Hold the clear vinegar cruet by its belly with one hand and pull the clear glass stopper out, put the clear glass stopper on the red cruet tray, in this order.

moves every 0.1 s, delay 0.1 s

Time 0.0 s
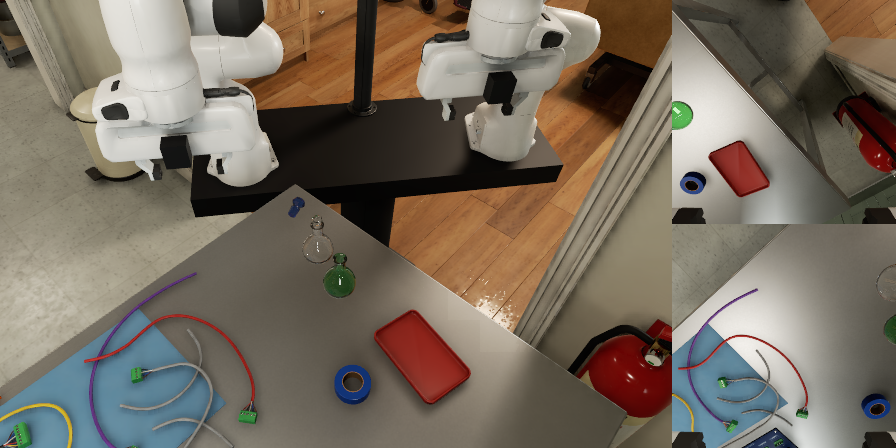C548 R447619383500600500599500515080e437553502 L554610408500600500599500515080e610554515

hold
R502503501502502499500 L498503500501498502500
R504508503504506496500 L494507500503495505497
R506513504506509494500 L492510500505493508500
R507515505508510494500 L490511501506492509496
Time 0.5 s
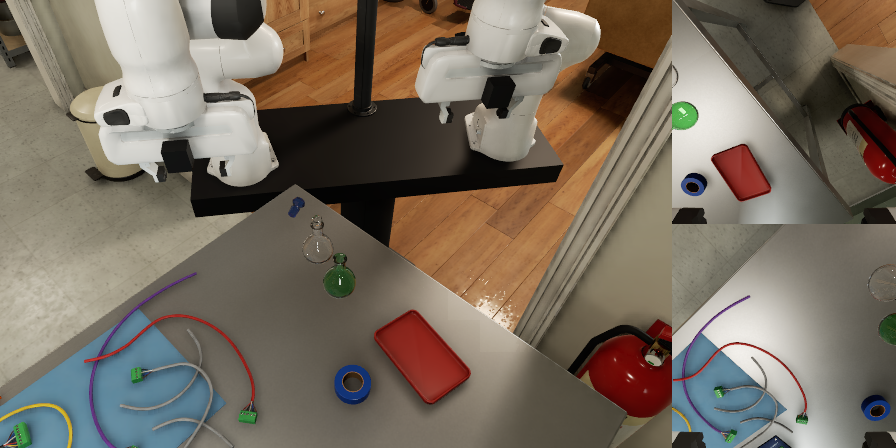C548 R448621384504600504600496509080e437553501 L552612408495600503598504520077e610554514

R508516505509511493500 L489513501506491510500
R508517506510513492500 L487515500507490512500
R509518507510513491500 L486516500507489513500
R510518506510513491500 L487516500508488513497
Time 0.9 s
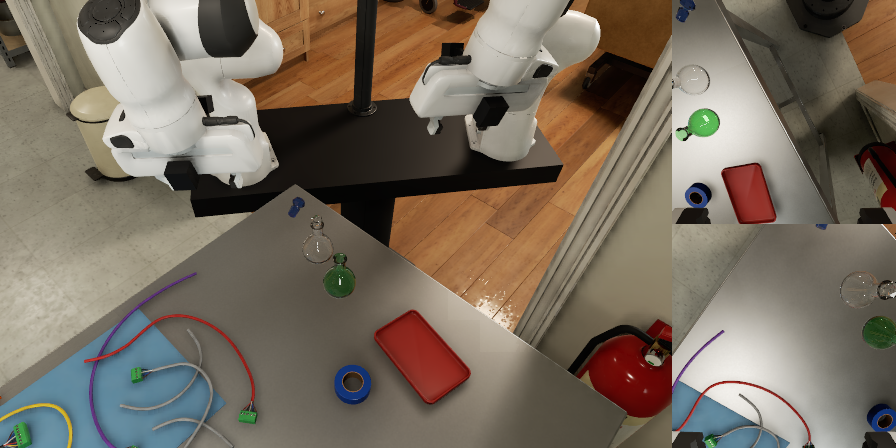C548 R452628387517597516598485489080e437553496 L547618409478597511592517535075e609554512

R509518506510513491500 L487516501508488513500
R509519506511513491500 L486515500507489513500
R510518507511513491500 L486515501507489513500
R510518506510514491500 L486516500508489513496
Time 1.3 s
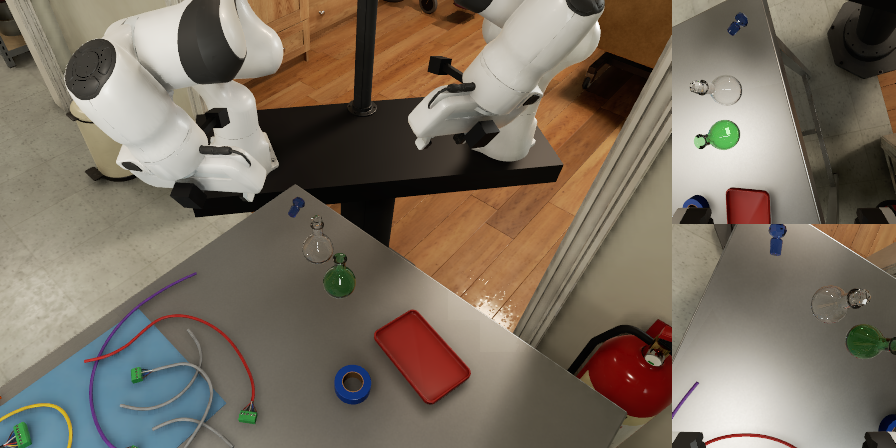C548 R456636389534591526591476466080e437553491 L541625409457589515580529553072e609555510

R509518506510514492500 L487516500508489513500
R509518505510513492500 L486516500507488513500
R510518505510513491500 L486515501507488513500
R509518506510513491500 L486515501507489513496
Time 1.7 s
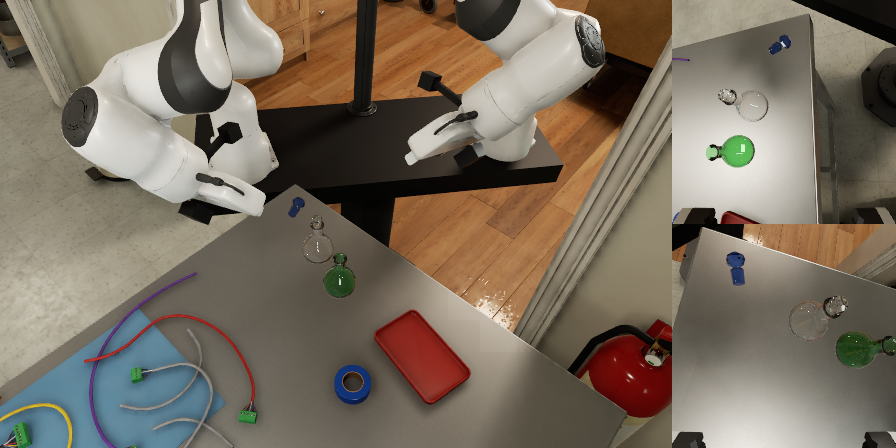C548 R460644392550581531578472445080e437554487 L535632409438577515562536570068e608555507

R509518506510514491500 L487515500507489513500
R509517506510514491500 L487515500508489513500
R509518505510513491500 L486515500508489513500
R509518505510513492500 L486516500508489513496
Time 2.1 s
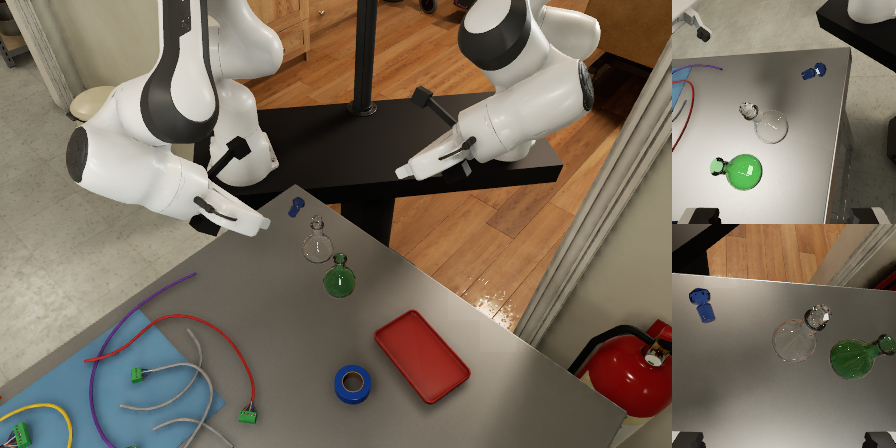C548 R465652395567568530561473425080e437555482 L529638409422562511542538583064e607556505

R509518505510513492500 L487515500507488513500
R509517505510514491500 L487515500507488512500
R509518505510514491500 L487515499507489512500
R509518505509513491500 L487515500507489513496
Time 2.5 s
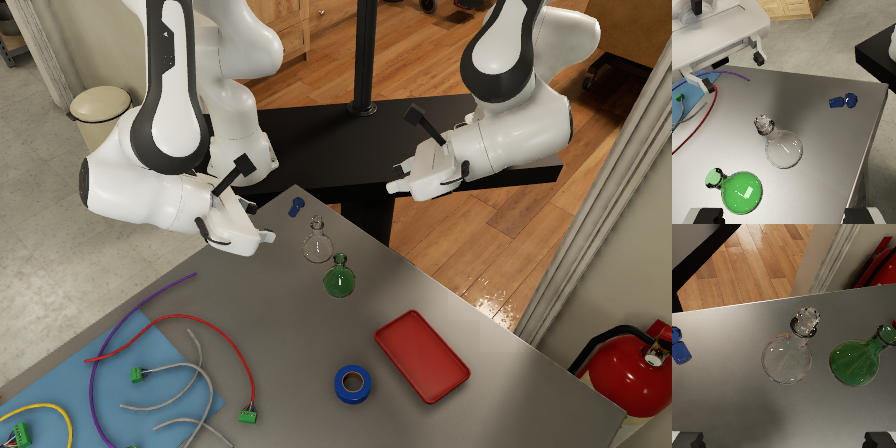C548 R469660397580554524541480411080e436556477 L523645408411545502519534592060e605557501

R509518506510513492500 L488515500508489513500
R509518505510514492500 L487515499508489513500
R508516504509513492500 L487515499507489513500
R507514504508511493500 L488515500507489513496
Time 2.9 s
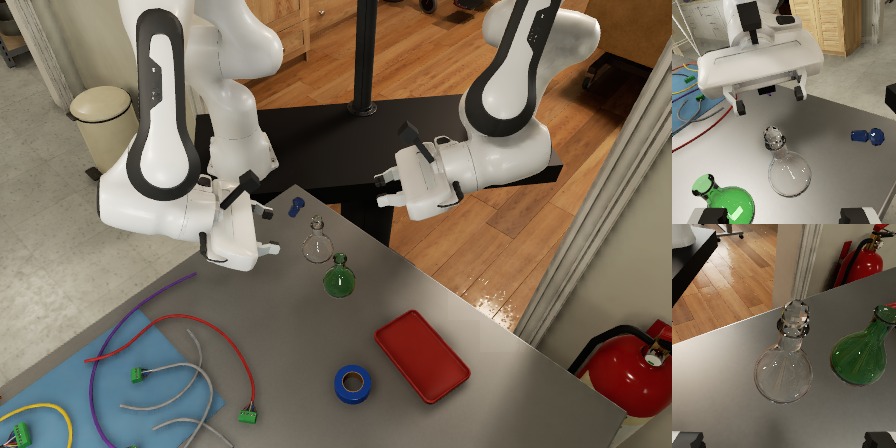C548 R473668399590541514519490402080e436557472 L517651408404527490497524597056e602560495

R506512504507509494500 L488515500508489513500
R505511503506508494500 L488515499508488513500
R503508502504506496500 L489514499507489511500
R501503501 L491512500505492509500
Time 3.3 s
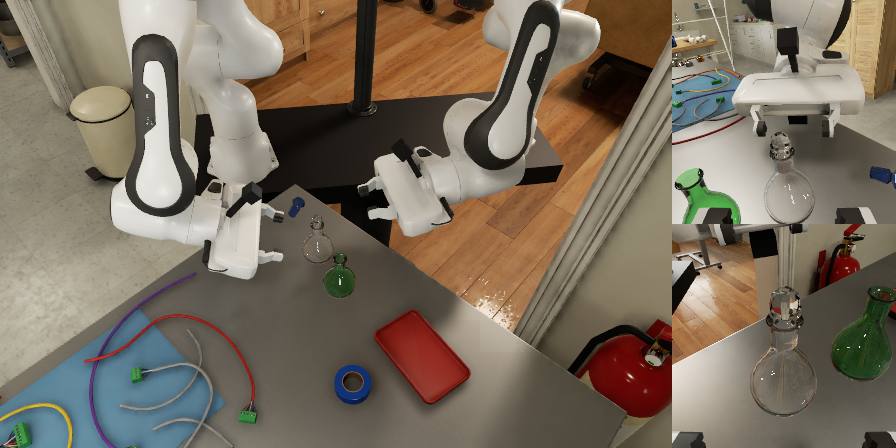C548 R475673400595531505505500400080e436559467 L512658407404510475476510597052e598563489

L493509501504493508500
L494509499504494508497
L495507500503496506500
L498503500501498502497
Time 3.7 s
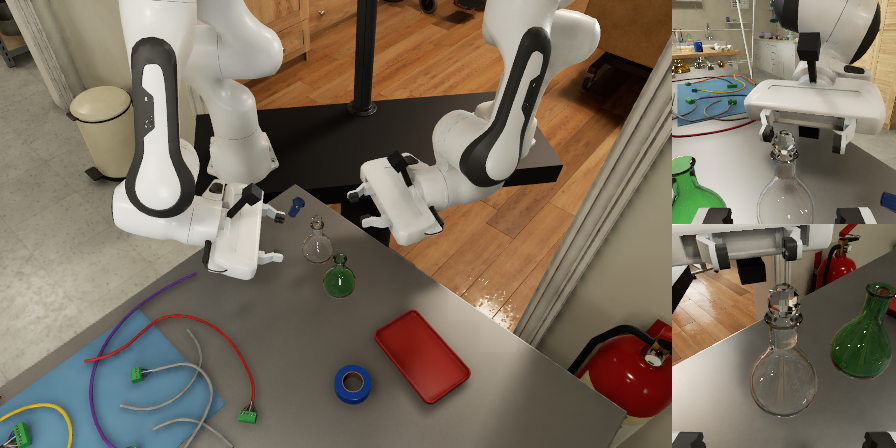C548 R475673400595531504504500400080e436559467 L508662407406501466466501594052e596566485

L499500500500499500497
L500499500500500500497
hold
hold
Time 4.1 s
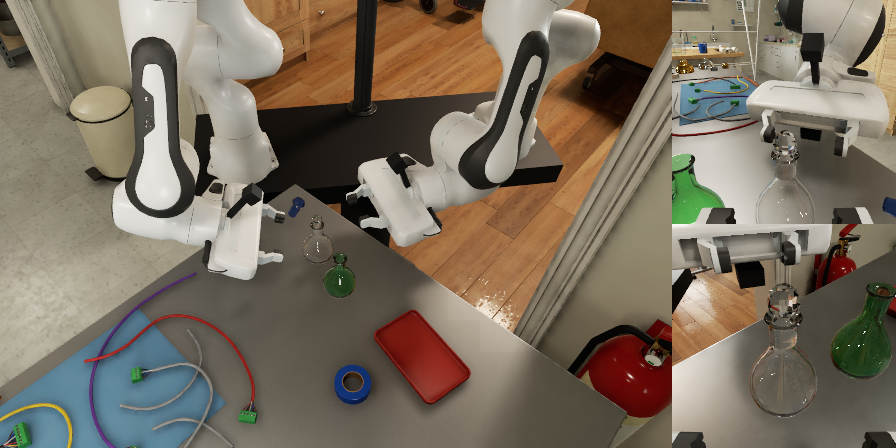C548 R475673400595531504504500400080e436559467 L508662407406500465465500594049e595567484

hold
R511503501500501500500 L491499498
R523506502500503500500 L482498495
R532509503 L475498492
R532510502 L473499490
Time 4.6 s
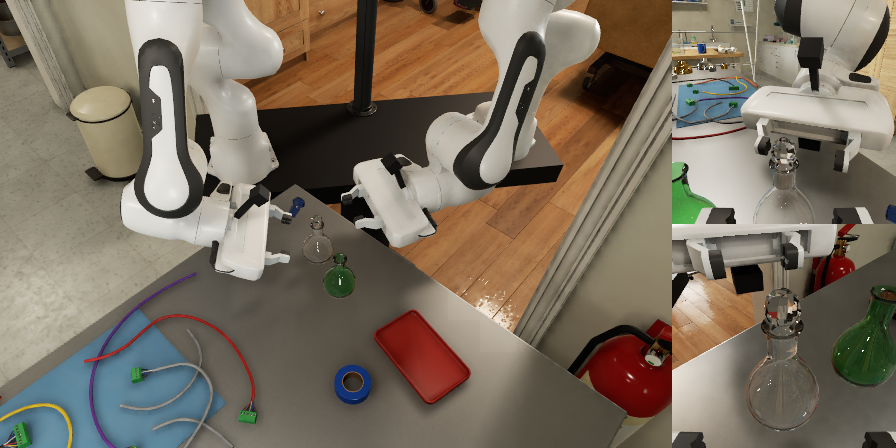C548 R480675401595531502502500400080e438559466 L504662406406500465465500594049e594568483

R526508500500501500500 L474500491
R517505500 L478500493
R511503501 L484499495
R508503500500500500468 L490500496
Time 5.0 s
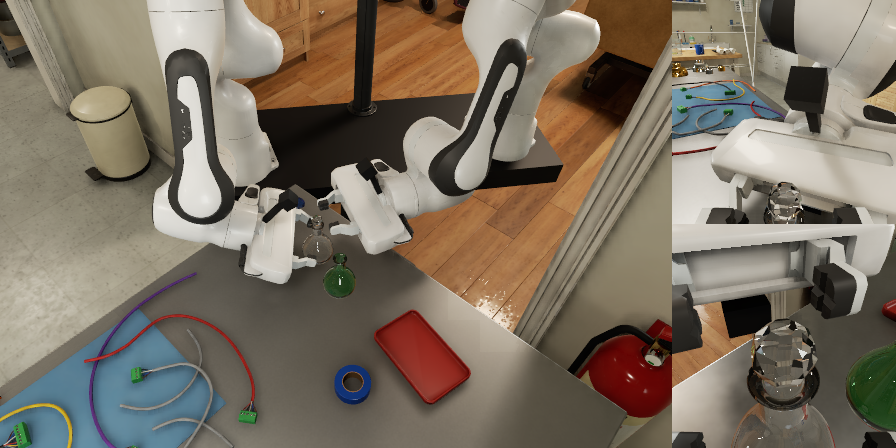C548 R491678401595531501501500400080e441560464 L493662402406500465465500594049e589572480

R505501500 L493500497
L494500498
L496500499
hold
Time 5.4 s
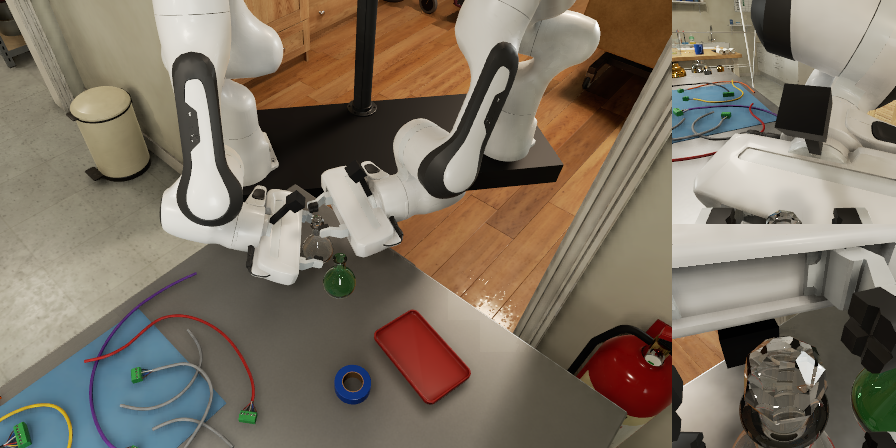C548 R494679401595531501501500400080e442561463 L490662401406500465465500594049e588574478

hold
L500500500500500500460
L500500500500500500460
R500501500500500500492 L500500500500500500460
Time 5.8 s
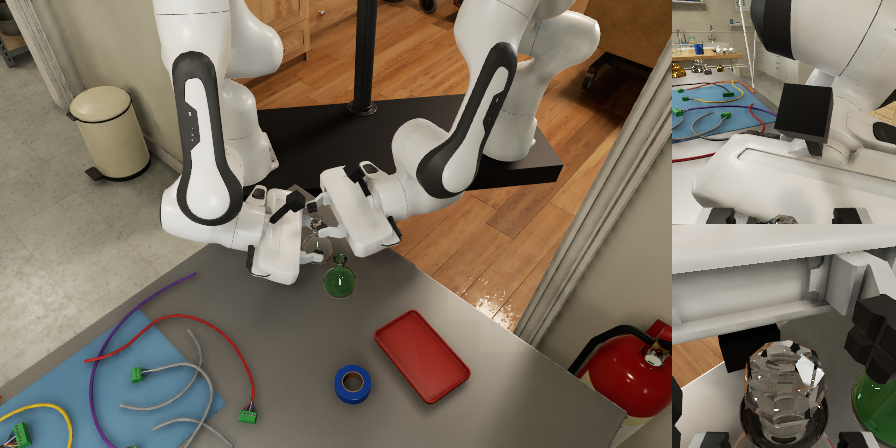C548 R494678401595531501501500400054e442561463 L489662401406500465465500594049e588574478

hold
L500500500500500500461
hold
hold
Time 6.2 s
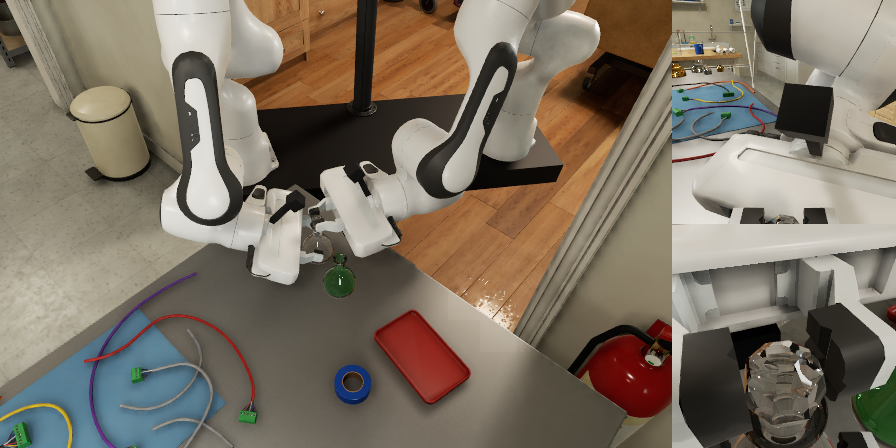C548 R494678401595530501501500400054e442561463 L489662401406500465465500594019e588574478

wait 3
L500495500
L500490500
L500488500
L500489500
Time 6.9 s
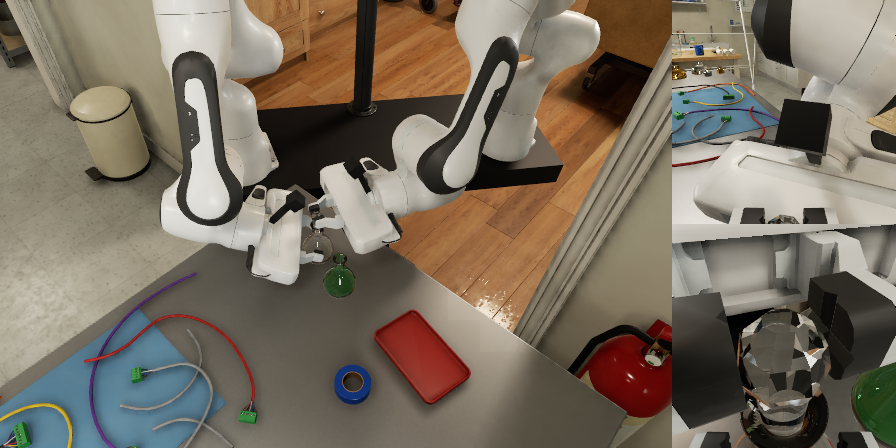C548 R494678401595530501501500400054e442561463 L489659401406500465465500594019e588573479

L501489500
L500489500
hold
L500499500
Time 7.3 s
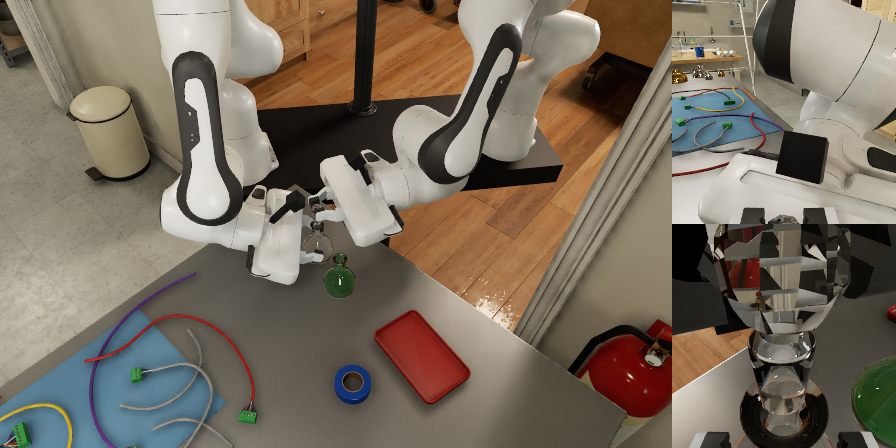C548 R494678401595530501501500400054e442561463 L489654401406500465465500594019e589571482

hold
hold
L509498501500502496500
L520497501500504491500
L529494497500505486500
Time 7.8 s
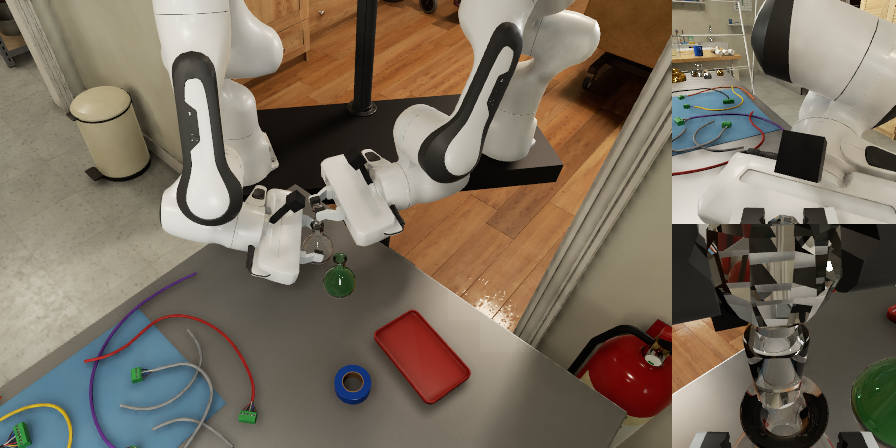C548 R494678401595530501501500400054e442561463 L491654401406502466466501594019e590570483

R500501500501500500510 L531494492500506484500
R500501500501500501509 L531493485500506482500
L529494479500506482500
R500501500500500500500 L525497473500506482500
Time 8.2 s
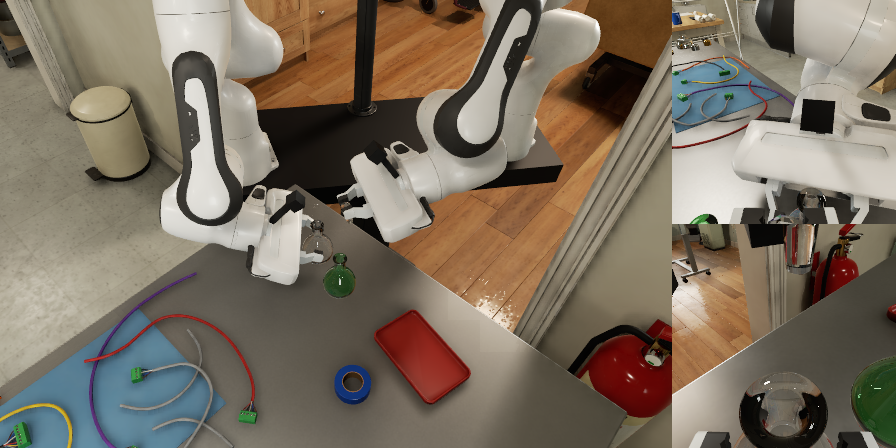C548 R494678401595531501501500400054e442561464 L504652398406523474475507597019e595565488

R500501500 L522501469500506482500
L519505469500506482500
R500500500500500500517 L518506468499506482500
R500500500 L517508467499506483500e491512485
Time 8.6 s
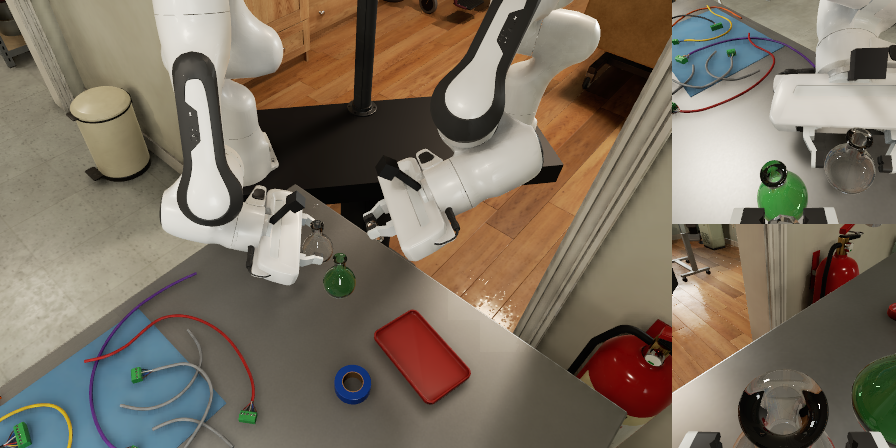C548 R494679401595531501501500400063e442561463 L514652386414548484488511599019e596566485

L516510466500506483500
L515510466499506483500
R499499500 L515510466499506483500
R490496500 L514511468499505483500
